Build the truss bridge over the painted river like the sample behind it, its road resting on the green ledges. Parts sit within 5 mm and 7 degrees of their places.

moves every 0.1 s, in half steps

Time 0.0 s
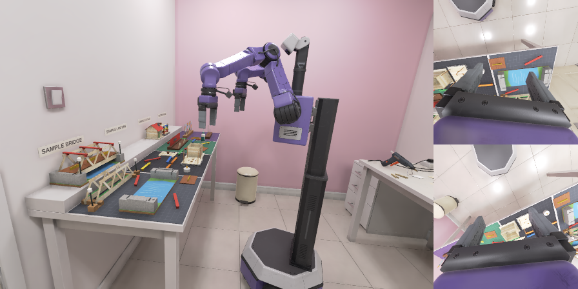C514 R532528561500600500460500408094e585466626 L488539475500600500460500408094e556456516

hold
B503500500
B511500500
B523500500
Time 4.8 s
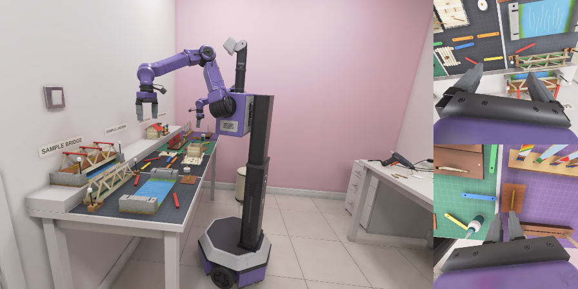C514 R458585722491600500485499599017e539497705 L412539509500600500460500408094e480456549

R499586545497554503500
R498576523498538501500
R498554507500520503500
R497528500501508502500
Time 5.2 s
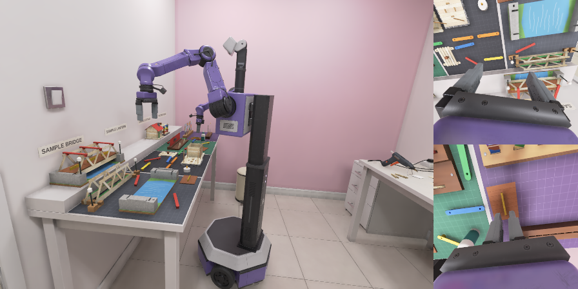C514 R458597727490600500507500600017e535503706 L411539509500600500460500408094e480456549

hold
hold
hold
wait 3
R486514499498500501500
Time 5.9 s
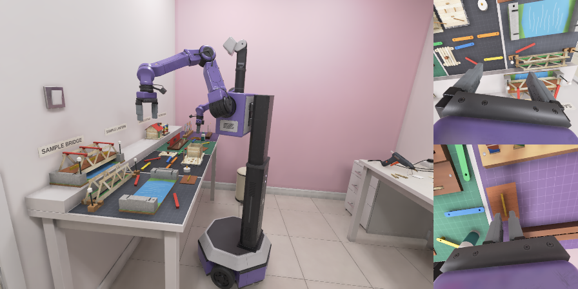C514 R458598727490600501507500600017e535504706 L412539509500600500460500408094e480456549

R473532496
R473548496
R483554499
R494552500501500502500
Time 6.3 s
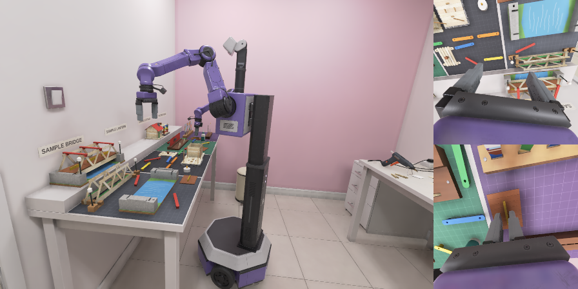C514 R454605726490600500507501600017e529508706 L411539509500600500460500408094e480456549

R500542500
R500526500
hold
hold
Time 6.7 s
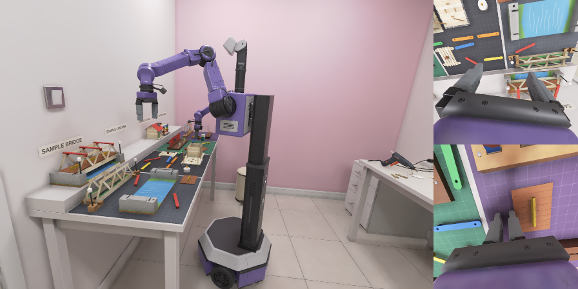C514 R454610726489599501507500600017e528511705 L412539509500600500460500408094e480456549

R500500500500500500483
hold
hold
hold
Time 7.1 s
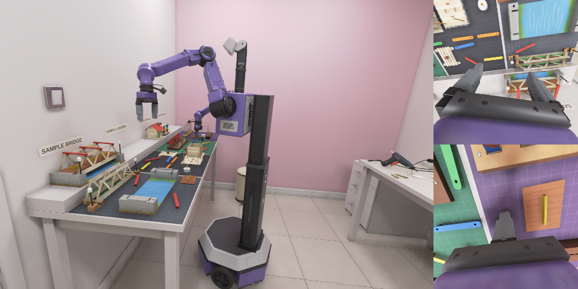C514 R454610726489599501507500600000e528511706 L412539509500600500460500408094e480456549

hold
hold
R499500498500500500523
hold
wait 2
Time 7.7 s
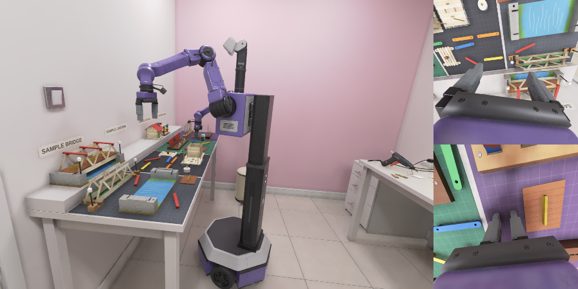C514 R454610726489599501507500600023e528511705 L412539509500600500460500408094e480456549

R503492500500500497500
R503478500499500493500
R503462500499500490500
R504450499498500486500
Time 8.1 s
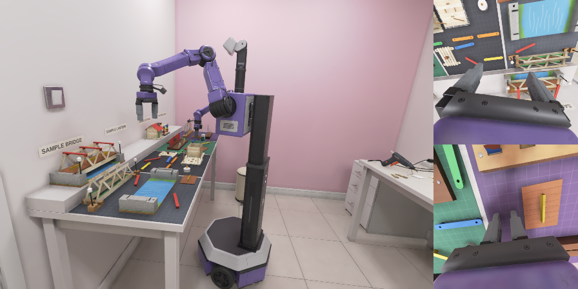C514 R454607726493600500507500600023e527509705 L412539509500600500460500408094e480456549

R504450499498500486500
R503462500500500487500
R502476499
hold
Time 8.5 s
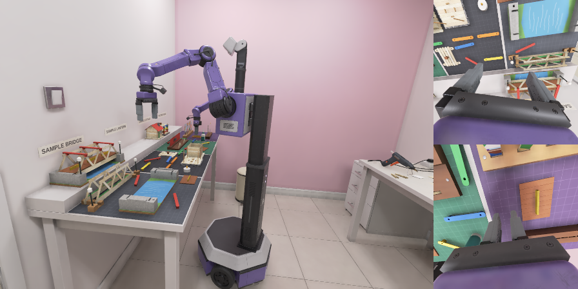C514 R455600726500600500507500600023e525506704 L412539509500600500460500408094e480456549

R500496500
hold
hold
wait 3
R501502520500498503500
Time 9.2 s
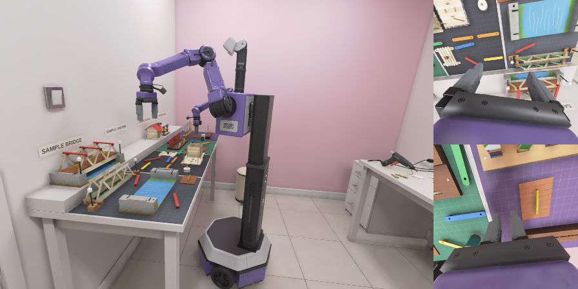C514 R455600726500600500507500600023e525505704 L412539509500600500460500408094e480456549

R500504544500498506500
R500506568501498510500
R500506581500500513500
R500510581502500514500
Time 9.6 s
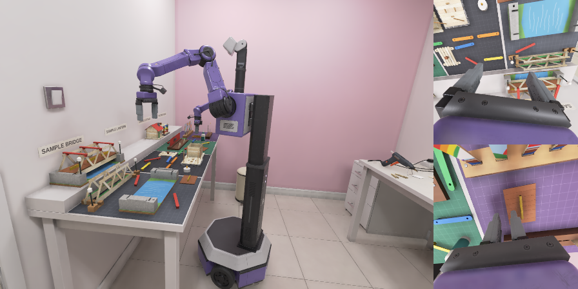C514 R454601737494600500506500600023e526509705 L412539509500600500460500408094e480456549

R501516572502500512500
R500530547
R499542524501500504500
R500544506
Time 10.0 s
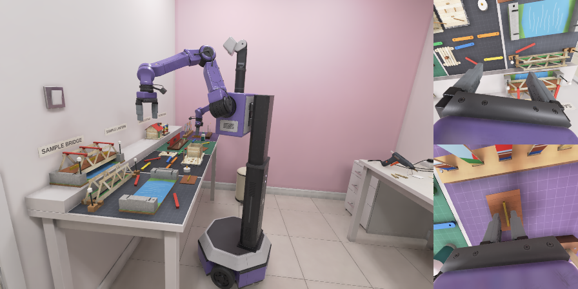C514 R454606745490600500506500600023e524515705 L412539509500600500460500408094e480456549

R500538503
R500524500
R500510500
hold
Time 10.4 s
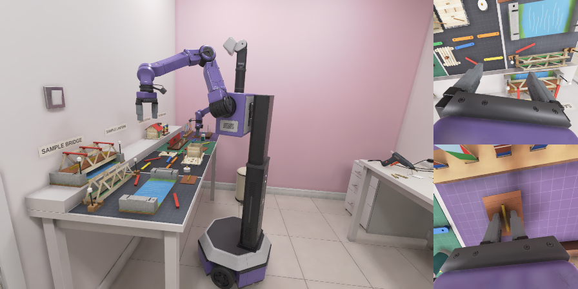C514 R454610745490599501506500600023e523518705 L412539509500600500460500408094e480456549

R502500499500500500477
hold
R500500500
hold
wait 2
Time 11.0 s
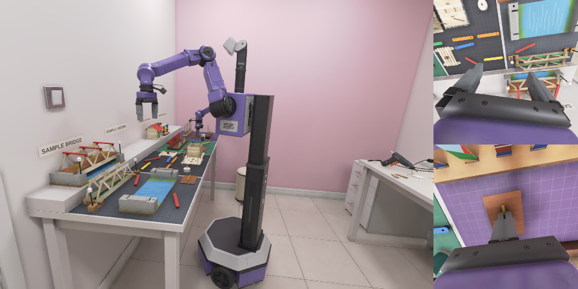C514 R454610745490599501506500600003e523518705 L412539509500600500460500408094e480456549

R500476500
R500450500
R500414500
R502390499e520436502
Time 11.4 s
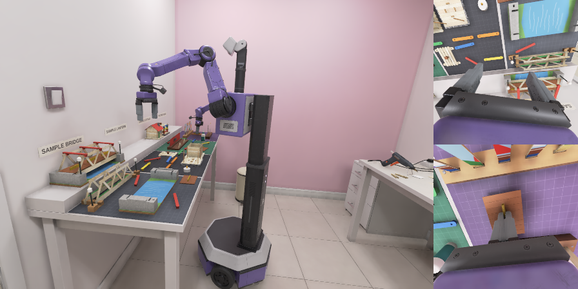C514 R454601745489599501506500600003e526514705 L412539509500600500460500408094e480456549

R499374498e522432498
R502370499499498498500
R507374489499486498500
R515382477500474497500
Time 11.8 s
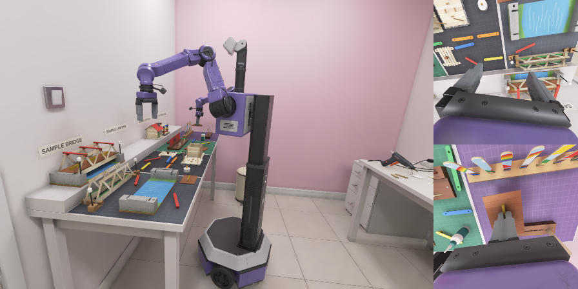C514 R455579745489599500502500600003e530503705 L412539509500600500460500408094e480456549

R526394457500466497500
R540412435500462497500
R550438414499460498500
R560462400499458498500
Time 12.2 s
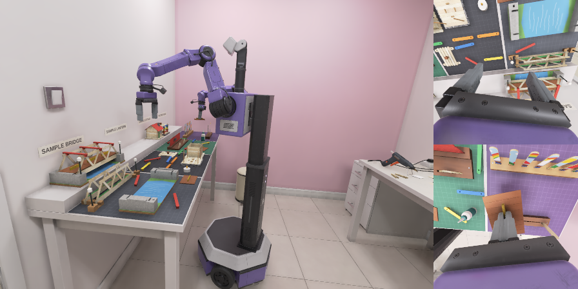C514 R462565733490600499480499598003e542494705 L412539509500600500460500408094e480456549

R565482391499458498500
R567494387499458498500
R568500385499458498500
R567500384499456498500e580548506
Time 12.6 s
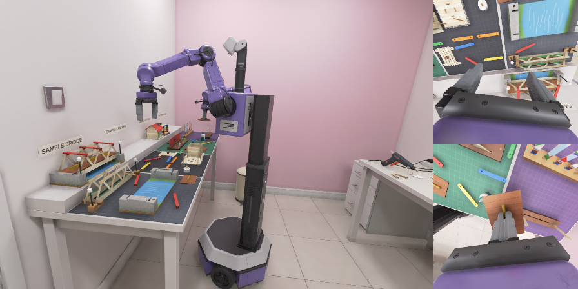C514 R473563714491600497456499590003e559496706 L412539509500600500460500408094e480456549

R567500384499456498500e576582509
R565500385499456498500e566606510
R562500393497460500500e552612506
R557500406497464500500
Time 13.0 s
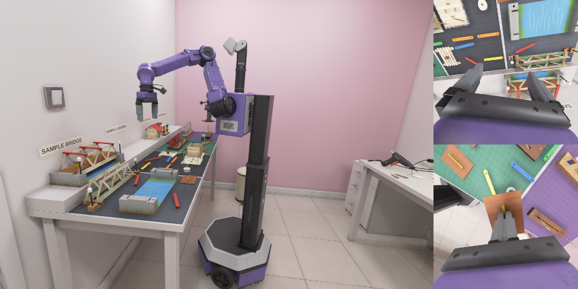C514 R484563695492599494435499576003e571512707 L412539509500600500460500408094e480456549

R546502427499474498500
R531500450499482498500
R518500475
hold
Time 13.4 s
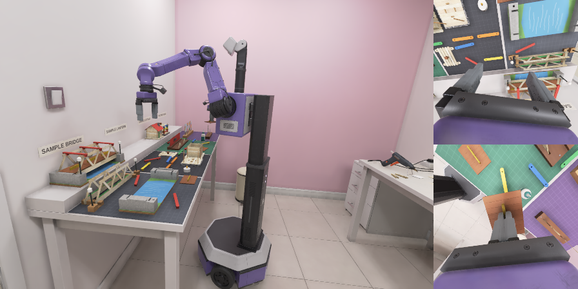C514 R489563687493599493428500569003e575521707 L412539509500600500460500408094e480456549

R503500497500498500500
hold
hold
hold
B500500496
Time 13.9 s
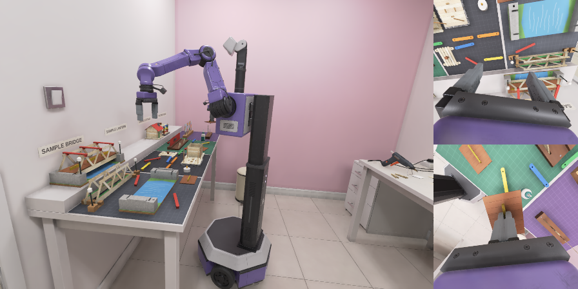C514 R490563687493599493427500569003e575522706 L412539509500600500460500408094e480456549

B500500488
B500500478
B500500470
L500498503 B500500462
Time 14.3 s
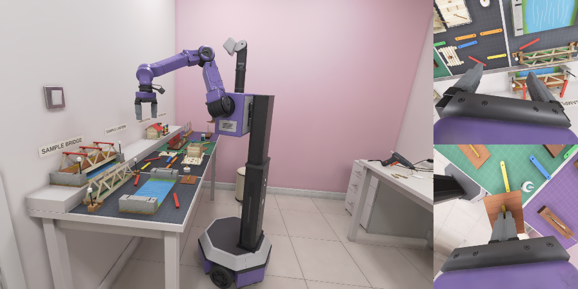C514 R496563689493599493431500573003e582522704 L408539516500600500455500411094e478456553

R501500502 L500500503 B500500454
B500500447
R503500500 B500500441
B500500435
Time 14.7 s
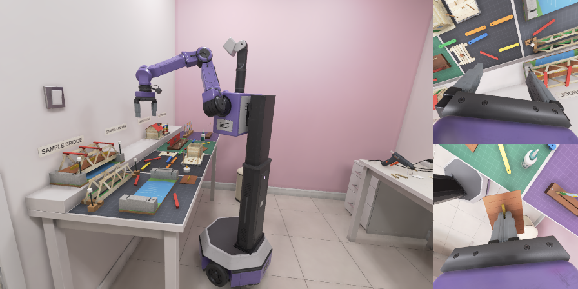C514 R514563695492599494443500582003e601522697 L401539537500600500442500419094e476456563

L501498502 B500500429
B500500425
B500500421
R501500502500502500500 L500500500 B500500419
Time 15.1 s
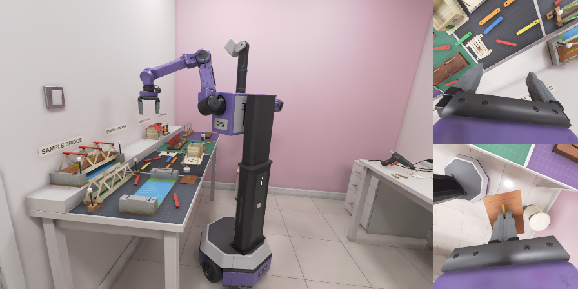C514 R541563699491599496462500593003e627523681 L396539569500600500426500433094e475456578

B500500417
L500500500 B500500416
B500500415
B500500416
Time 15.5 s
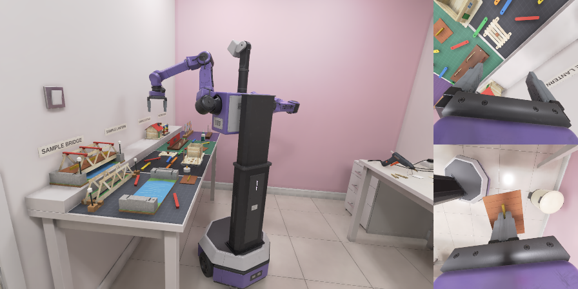C514 R572563696490599499487500599003e651523657 L400539606500600500411500454094e478456594

B500500418
B500500421
B500500425
B500500429
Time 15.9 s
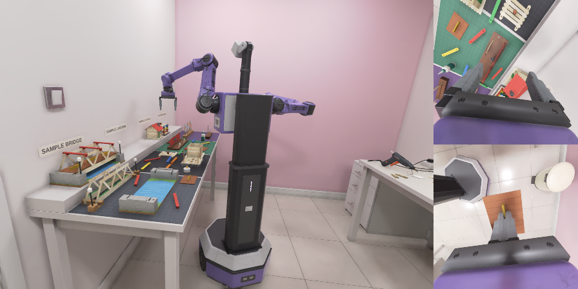C514 R600563685490599501511500599003e667523630 L411539638500600500403500475094e485456609

B500500434
B500500440
L499500498 B500500447
R497500500 B500500455
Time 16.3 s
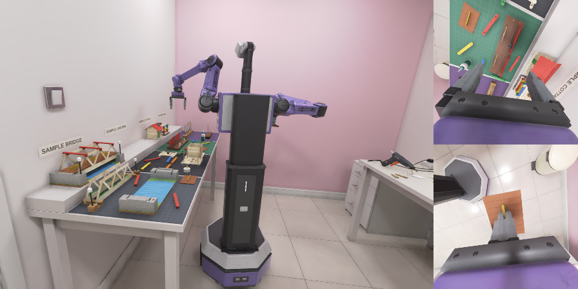C514 R619563673490599503528500596003e675523606 L425539661500600500400500493094e492456619

B500500462
B500500470
R497498500500498500500 L499500498 B500500479
L499500498 B500500488
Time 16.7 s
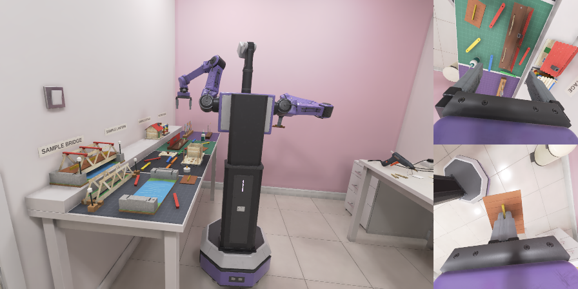C514 R628563666490599504537500593003e678523594 L433539672500600500400500503094e496456623

R498498501 L497500497 B499500495
R498500501 B494500499
B486500501
B477500501
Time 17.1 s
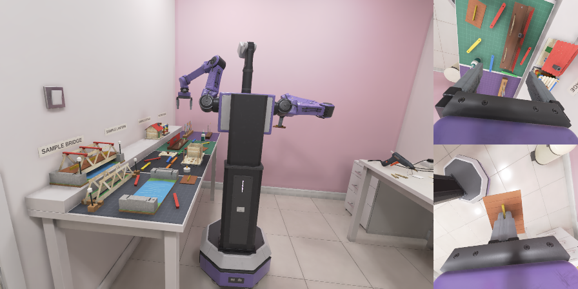C514 R628563663490599503537500593003e678522591 L434539670500600500400500504094e496456621

B468500500
B459500500
B451500500
B445500500
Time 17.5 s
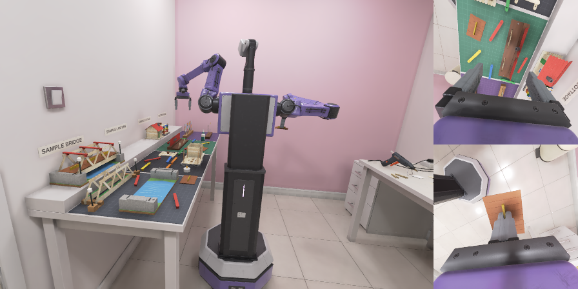C514 R628563647490599504537500593003e677522574 L433539653500600500400500504094e496456605

B440500499
B436500499
B432500499
B430500500
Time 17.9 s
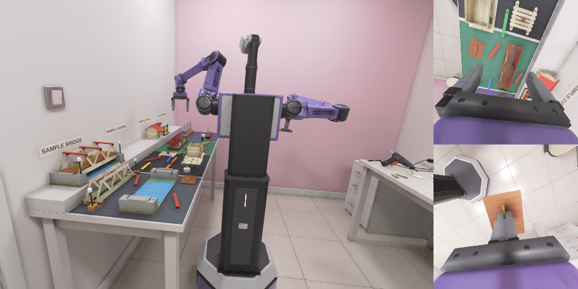C514 R627563619490599504537500593003e676522547 L432539627500600500400500504094e495456578

L499500498 B428500500
B428500500
B430500499
B433500499
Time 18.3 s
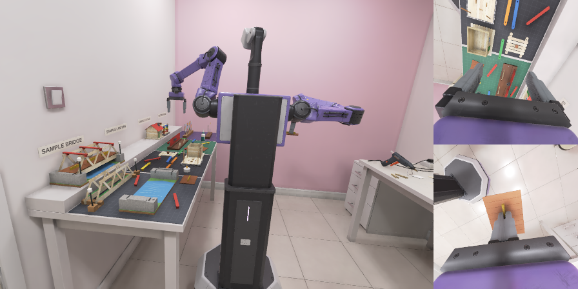C514 R626563589490599504537500593003e675522517 L431539596500600500400500504094e494456547

B437500499
B441500500
B447500500
B454500500
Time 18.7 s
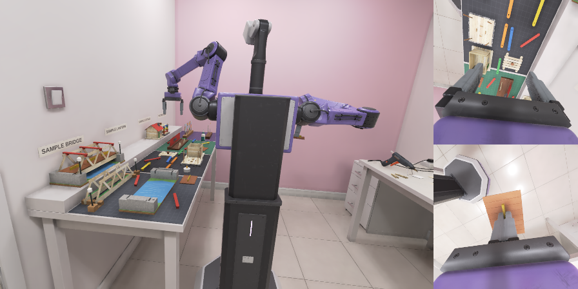C514 R625563563490599504538500593003e674522491 L430538571500600500400500504094e493456522

B462500500
B470500500
B478500500
B487500500
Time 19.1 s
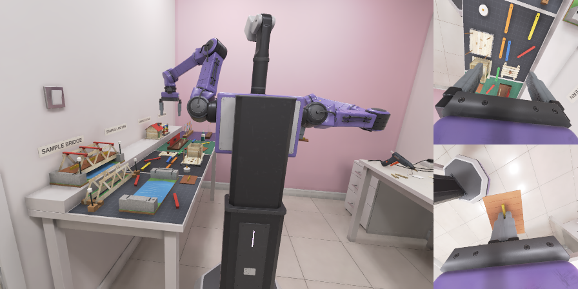C514 R624563549490599504538500593003e674522477 L430538557500600500400500504094e492456509

hold
B500500505
B501500512
B501500521
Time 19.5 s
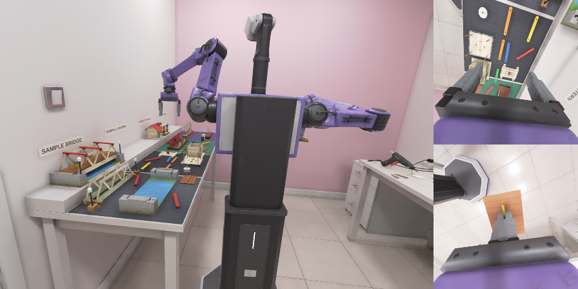C514 R623563550490599504536500593003e673522478 L429539555500600500400500503094e492456507

R497498500 B500500528
B500500536
L497500497 B500500542
R498500501 B500500548
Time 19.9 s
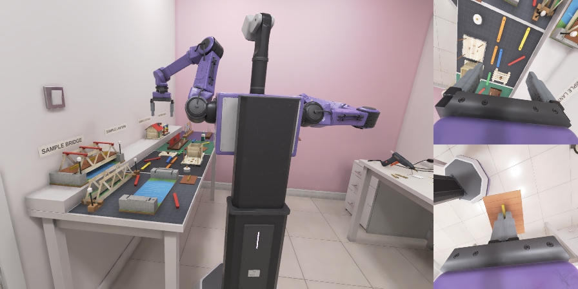C514 R613563558490599503527500596003e671521492 L419539543500600500400500493094e487456502

B500500554
L499500498 B500500560
B500500565
B500500569
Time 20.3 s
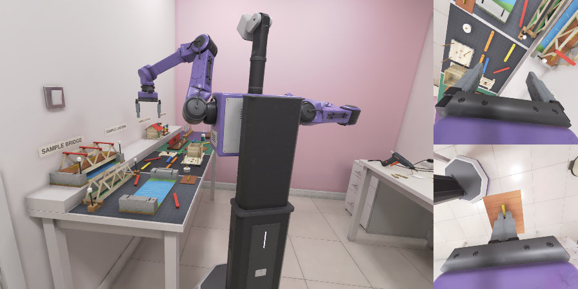C514 R598563568490599501512500599003e663521514 L408539525500600500402500478094e480456492

L499500498 B500500574
B500500578
R497500500 B500500581
B500500582
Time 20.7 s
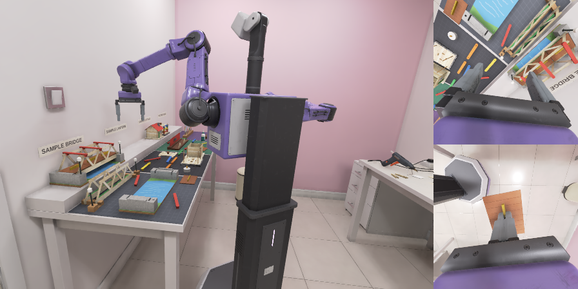C514 R568563579490599499487500599003e647521541 L395539490500600500411500454094e474456478

L500500497 B500500584
B500500586
B500500587
B500500587
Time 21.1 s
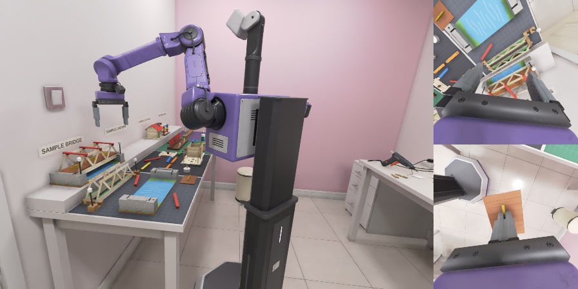C514 R536563583491599496463500593003e623521565 L392539453500600500425500433094e471456461

B500500585
B500500584
B500500582
B500500579
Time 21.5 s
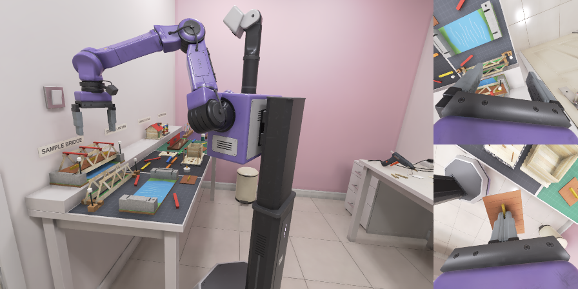C514 R506563578492599494441500581003e593521583 L398539416500600500444500417094e472456444

B500500575
B500500571
B500500567
R501498502 B500500561
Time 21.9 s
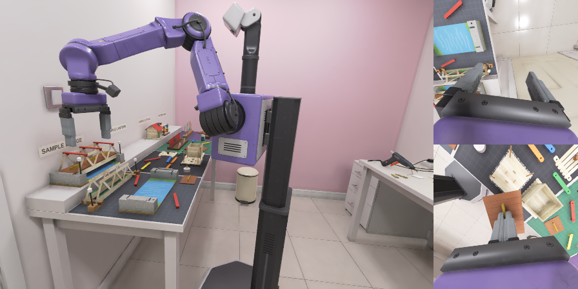C514 R481563568493599492425500566003e566521591 L410539388500600500463500407094e476456431

B500500556
L498498501 B500500550
R501500502 B500500544
L498500501 B500500536
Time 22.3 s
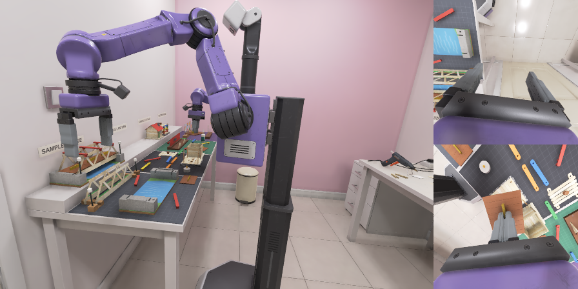C514 R465563559495599491416500554003e545521594 L422539369500600500477500403094e481456421

B500500530
L500500503 B500500523
R503500500 B500500515
B500500507
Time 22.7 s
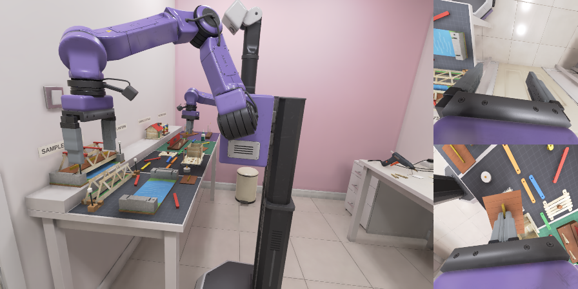C514 R458563553495599491412500548003e536521594 L428539361500600500485500401094e484456417

hold
R501500502
hold
L500500500
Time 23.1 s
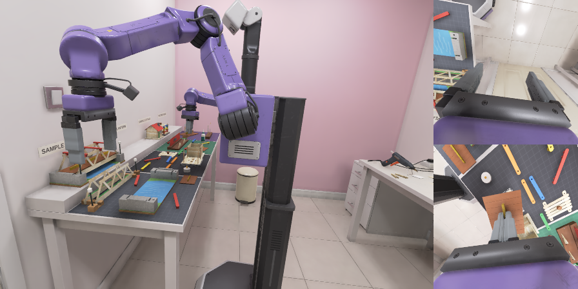C514 R458563553495599491412500548003e535522594 L429539361500600500485500401094e484456417

hold
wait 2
Le510492487
Le519486473
R498504504 L498502507500498500460e521484472
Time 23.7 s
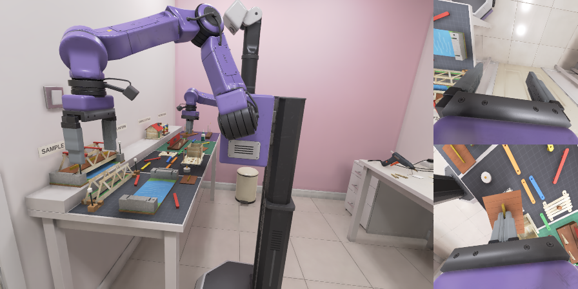C514 R458563553495599491412500548003e535522594 L429539361500600500485500401094e485455416

R494516521504500499500 L492510525500488500460e512494495
R489530540507500496500 L483520554500478500460e499506524
R485546563512500493500 L470532585500464500467
R481550571512500493500 L464540609500456500500e494518552
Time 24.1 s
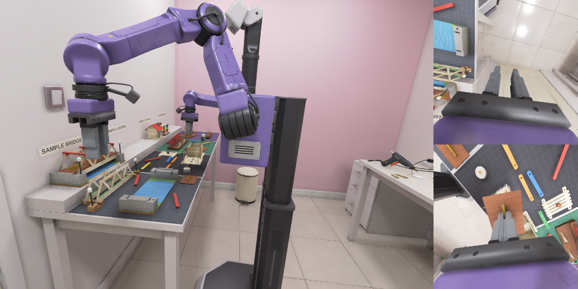C514 R457567558497600494412500548003e535521594 L426542368500600500496500400021e486455418

R482542559512500495500 L460546620500450500500e500512534
R489528540509500498500 L461548622500450500500e503504516
L461546622501448502500e498502504
R500504506 L460546620501448502500e490504501
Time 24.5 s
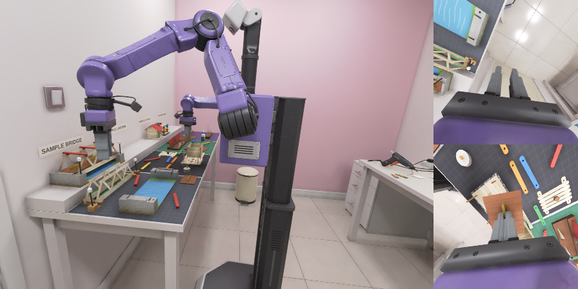C514 R454573567500600500412500548003e534519594 L419550389500600499526499403021e486457423

L458546624501448502500e482508500
L456546625503448500500e473512499
L456546625503450500500e466516500
L458546624501448502500e460520502
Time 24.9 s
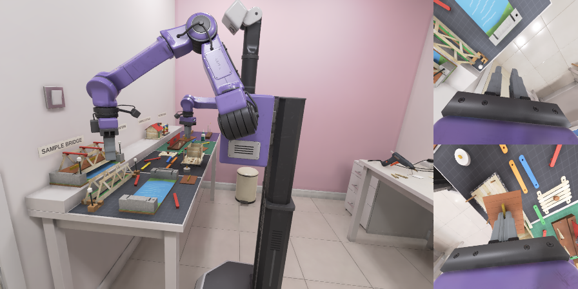C514 R454574567500600500412500548003e534519594 L412558411501600499554499416021e482459423

L459546623501448502500e457526505
L458546624501448502500e452532509
L458546624501448502500e449540511
L456546625501450502500e445546515
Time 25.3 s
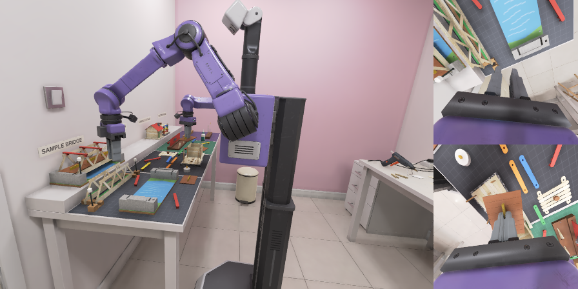C514 R454574567500600500412500548003e534519594 L406565429501600499575499434021e474464425

L458546624501448502500e444552518
L458546624501448502500e444560521
L458546624501448502500e443570522
L458544621501450502500e444578524
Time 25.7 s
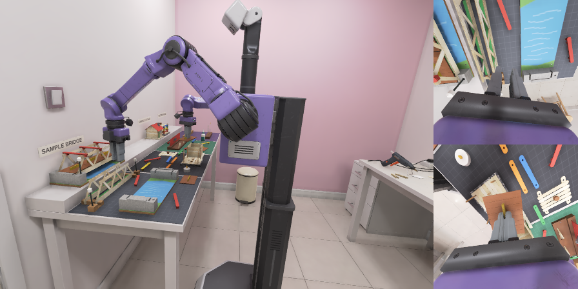C514 R454574567500600500412500548003e534519594 L398574453501600499593499463021e464475429

L460534617501452502500e449580520
L464526603501458502500e455578515
L474522574503472503500e464562507
L482520544503484503500e474544501
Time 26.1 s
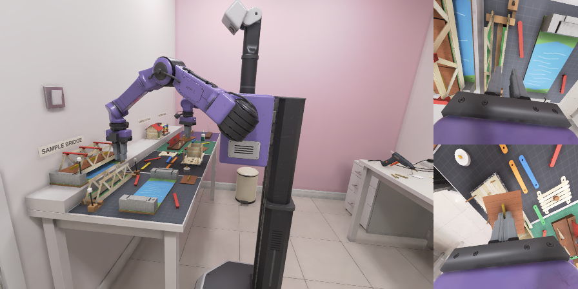C514 R454574567500600500412500548003e534519594 L392579472501600499599499488021e456488432

L490514519
hold
hold
L499500498500500500500
hold
